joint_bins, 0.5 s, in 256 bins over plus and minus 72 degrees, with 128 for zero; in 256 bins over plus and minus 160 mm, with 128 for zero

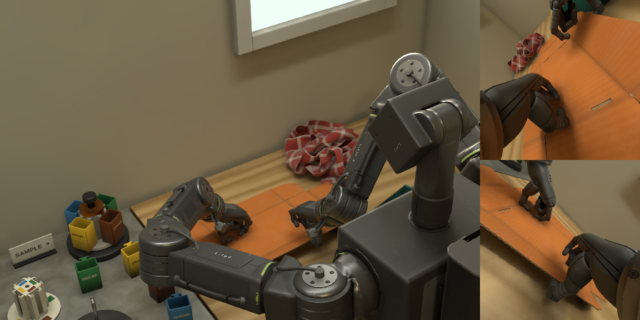R joints 115 14 -137 128 38 -69 133, 457 -50 22, 17 0 -99, 99 0 17, 30, tips 13 10 91, 13 68 91, 5 37 62, -8 34 56, -18 33 50. L joints 86 31 -104 76 120 -46 -52, 565 66 -5, 1 0 -100, -14 99 0, 7, tips 13 -25 86, 16 -52 87, 5 -37 55, -8 -34 50, -18 -34 45. Torso joints 621. Base. Camera -640 781 1186, 70 -43 -57, -55 -83 -5

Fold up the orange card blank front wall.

119 137 139 107 132 136 102 89 128 128 128 128 128 128 128 128 128 128 128 128 128 128 128 128 128 128 128 128 128 128 51 128 128 128 127 127 128 128 128 131 128 128 130 128 129 130 129 128 128 128
